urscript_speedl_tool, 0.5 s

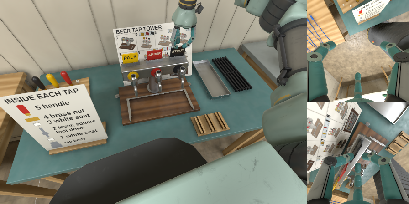R 114 370 575, -2 100 2, 21 3 -98, 23, tips 0 -20 147, 17 10 147, -17 10 146. L -462 84 115, 0 100 0, 94 0 35, 120, tips 0 68 147, 59 -34 147, -59 -34 147. Base. Head -21 54. Camera 649, 0 81 58, 100 0 0

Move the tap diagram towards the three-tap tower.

speedl(in_tool([-0.046, 0.188, -0.105, -0.03, 0.02, 0.00]), a=5) # right
rq_move(213) # right
set_thumb([0.000, 0.000, 0.000]) # right
set_index([0.000, 0.000, 0.000]) # right
set_middle([0.000, 0.000, 0.000]) # right
speedl(in_tool([-0.001, 0.000, 0.000, 0.00, 0.00, 0.00]), a=5) # left
rq_move(101) # left
set_thumb([0.000, -0.021, 0.000]) # left
set_index([-0.030, 0.016, 0.000]) # left
set_middle([0.030, 0.016, 0.000]) # left
set_base([0.000, 0.000, 0.000])
set_head([0.00, 0.00])
